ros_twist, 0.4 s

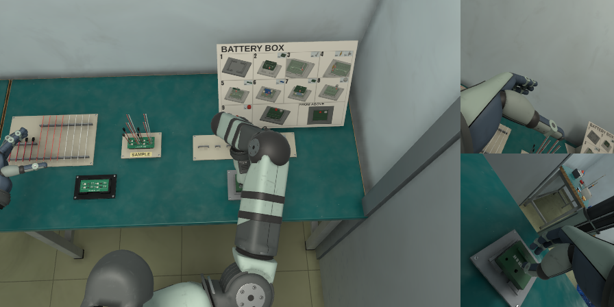R 394 -350 59, 4 -2 -100, -99 15 -4, 25, tips 13 21 104, 19 58 106, 5 58 105, -8 34 55. L 525 147 388, 29 -95 -9, -95 -28 -13, 81, tips 13 10 103, 18 -89 104, 3 -89 105, -11 -90 102. Base. Camera -4 -146 1279, 38 -14 -92, -33 -94 0

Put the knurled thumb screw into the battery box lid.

right_twist: {linear: {x: 0.035, y: -0.048, z: 0.025}, angular: {x: 0.00, y: 0.03, z: 1.53}}
right_gripper: {position: 0.025}
right_thumb: {thumb_x: 0.000, thumb_y: 0.000, thumb_z: 0.000}
right_index: {index_x: 0.000, index_y: 0.000, index_z: 0.000}
right_middle: {middle_x: 0.000, middle_y: 0.000, middle_z: 0.000}
right_ring: {ring_x: 0.000, ring_y: 0.000, ring_z: 0.000}
left_twist: {linear: {x: 0.000, y: 0.002, z: 0.000}, angular: {x: 0.00, y: 0.00, z: 0.00}}
left_gripper: {position: 0.081}
left_thumb: {thumb_x: 0.000, thumb_y: 0.000, thumb_z: 0.000}
left_index: {index_x: 0.000, index_y: 0.000, index_z: 0.000}
left_middle: {middle_x: 0.000, middle_y: 0.000, middle_z: 0.000}
left_ring: {ring_x: 0.000, ring_y: 0.000, ring_z: 0.000}
cmd_vel: {linear: {x: 0.000, y: 0.000}, angular: {z: 0.000}}
